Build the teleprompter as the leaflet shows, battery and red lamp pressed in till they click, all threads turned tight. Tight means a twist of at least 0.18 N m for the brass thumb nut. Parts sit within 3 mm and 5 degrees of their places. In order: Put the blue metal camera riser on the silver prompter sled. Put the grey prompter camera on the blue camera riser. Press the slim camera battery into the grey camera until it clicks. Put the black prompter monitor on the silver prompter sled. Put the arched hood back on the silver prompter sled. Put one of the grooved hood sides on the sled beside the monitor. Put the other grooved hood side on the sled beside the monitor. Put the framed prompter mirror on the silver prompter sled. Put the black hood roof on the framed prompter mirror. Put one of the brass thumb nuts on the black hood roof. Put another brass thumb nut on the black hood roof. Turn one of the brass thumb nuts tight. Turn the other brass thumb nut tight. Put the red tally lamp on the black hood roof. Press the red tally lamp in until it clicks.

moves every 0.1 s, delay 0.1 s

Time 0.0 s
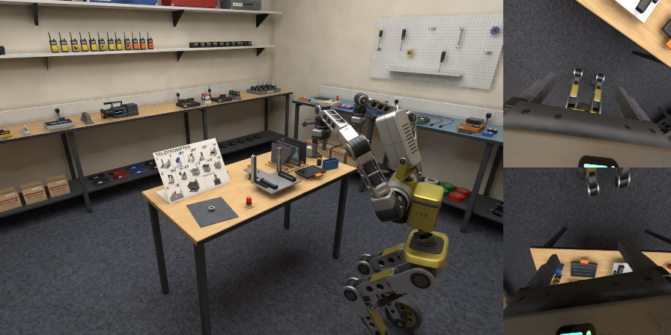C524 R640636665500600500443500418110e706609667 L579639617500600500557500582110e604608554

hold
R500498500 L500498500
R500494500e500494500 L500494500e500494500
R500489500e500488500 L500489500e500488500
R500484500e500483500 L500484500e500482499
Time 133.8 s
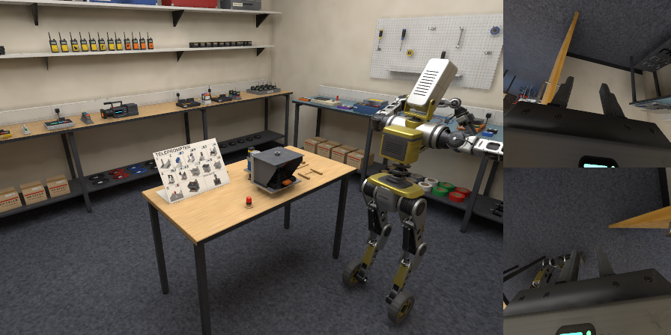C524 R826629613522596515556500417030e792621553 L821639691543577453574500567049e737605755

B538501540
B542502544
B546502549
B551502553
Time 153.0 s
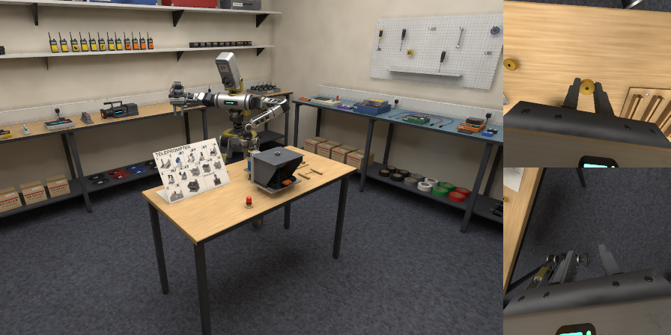C524 R360642823502596471401506513044e334614903 L486696763500600499586501550025e549614787

R544531458495485496500 L490438509
R544531458494485496500 L490437509
R544532457494485496500 L490437509e496473506
R544532457493485496500 L490437508e493471506
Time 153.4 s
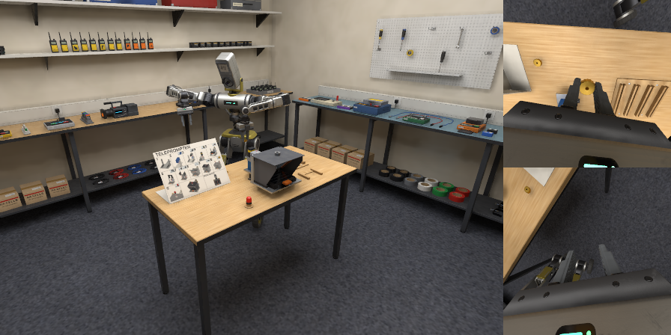C524 R378656805514593467401511490044e334605885 L482669767500600500586500550025e550604790

R544531457493486497500 L490437508
R543531457492486497500 L490438509
R543531457492486497500 L490440508
R543531457492486497500 L492451507
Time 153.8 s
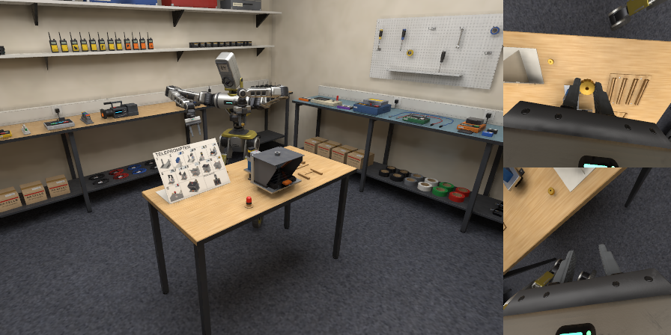C524 R397670786526589463406513468044e339603861 L478641771500600500586500550025e546592793

R544531457491486497500e526519452 L494466505
R544531457490486497500e529524455 L497483502
R543531457490487497500e531530459
R543531457490487498500e534535463
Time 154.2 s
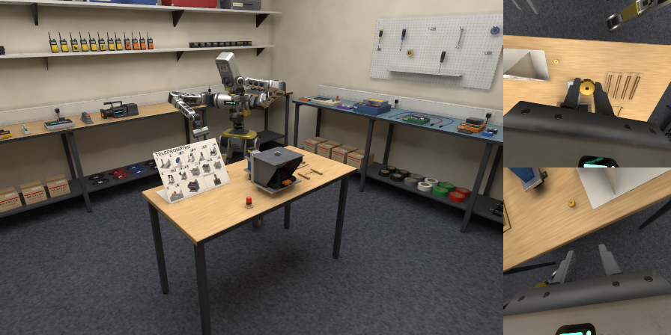C524 R416684767538583459416512447044e350612839 L475625773500600500587500550025e542586794

R543531456490487498500e538539467
R544530456489487498500 Le500500502
R542529457489488498500
R534524466491491498500
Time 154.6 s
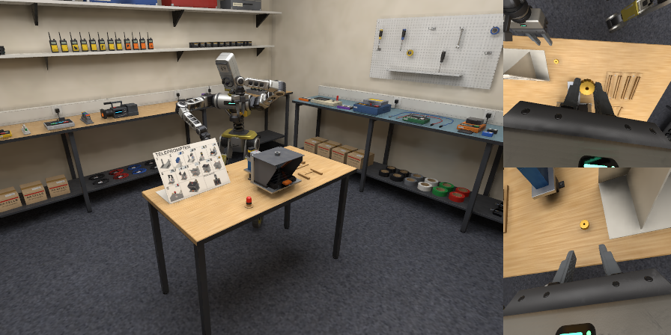C524 R435698748548576457428506430044e366629825 L475625773500600500586500550025e542586794

R524518476493494499500
R512508486
R503503495498499500500
hold
